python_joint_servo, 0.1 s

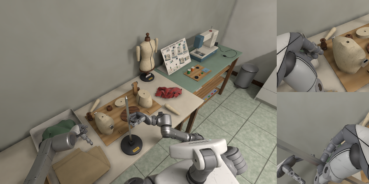R joints 38 14 -43 131 31 -46 113, 470 174 276, -31 95 7, 95 32 -6, 0, tips 18 41 122, 20 62 123, 7 49 68, -11 47 60. L joints 48 125 -55 117 -57 34 -152, 481 421 252, 11 -41 -91, -97 -26 0, 104, tips 9 10 133, 25 -112 135, 6 -113 135, -11 -113 131. Torso joints 609. Base. Camera -92 261 1063, 70 -20 -69, -30 -95 -3
right.servo_j([0.664, 0.246, -0.745, 2.287, 0.534, -0.799, 1.965])
right.gripper.move(0.000)
right.move_thumb(0.018, 0.041, 0.122)
right.move_index(0.020, 0.062, 0.123)
right.move_middle(0.007, 0.049, 0.068)
right.move_ring(-0.011, 0.047, 0.060)
left.servo_j([0.836, 2.183, -0.955, 2.034, -1.001, 0.585, -2.660])
left.gripper.move(0.104)
left.move_thumb(0.009, 0.010, 0.133)
left.move_index(0.025, -0.112, 0.135)
left.move_middle(0.006, -0.113, 0.135)
left.move_ring(-0.011, -0.113, 0.131)
torso.move(0.609)
base.move(0.000, 0.000, 0.000)

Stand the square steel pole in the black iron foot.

right.servo_j([0.647, 0.249, -0.754, 2.281, 0.533, -0.784, 1.952])
right.move_thumb(0.018, 0.049, 0.119)
right.move_index(0.021, 0.054, 0.119)
left.servo_j([0.835, 2.181, -0.954, 2.033, -1.002, 0.586, -2.660])
